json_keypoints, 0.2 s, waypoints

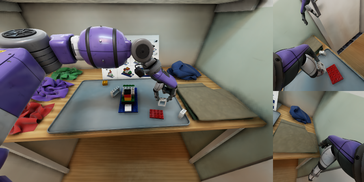R 513 -335 165, 0 0 -100, 99 -14 0, 96, tips 15 -12 123, 21 106 124, 4 106 125, -13 107 122. L 514 22 89, 0 0 -100, -25 97 0, 14, tips 15 -26 124, 16 -66 125, 7 -44 68, -10 -40 60. Base. Head 21 39. Camera 204 30 369, 72 27 -63, 35 -94 0
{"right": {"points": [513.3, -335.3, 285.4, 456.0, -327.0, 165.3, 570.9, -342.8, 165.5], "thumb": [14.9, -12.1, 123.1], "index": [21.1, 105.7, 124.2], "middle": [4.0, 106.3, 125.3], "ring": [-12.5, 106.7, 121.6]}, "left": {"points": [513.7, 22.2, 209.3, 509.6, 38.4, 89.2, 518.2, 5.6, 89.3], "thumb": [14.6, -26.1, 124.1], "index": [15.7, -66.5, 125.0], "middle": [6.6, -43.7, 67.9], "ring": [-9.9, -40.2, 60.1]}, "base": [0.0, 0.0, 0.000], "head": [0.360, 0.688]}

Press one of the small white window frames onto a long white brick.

{"right": {"points": [513.3, -335.1, 285.5, 456.0, -327.0, 165.4, 570.9, -342.8, 165.6]}, "left": {"points": [518.4, 46.4, 219.2, 513.7, 54.9, 99.2, 523.7, 37.6, 99.3], "thumb": [17.0, -50.9, 116.4], "index": [18.4, -42.9, 116.7], "middle": [6.6, -43.7, 64.9], "ring": [-9.9, -41.3, 57.1]}}
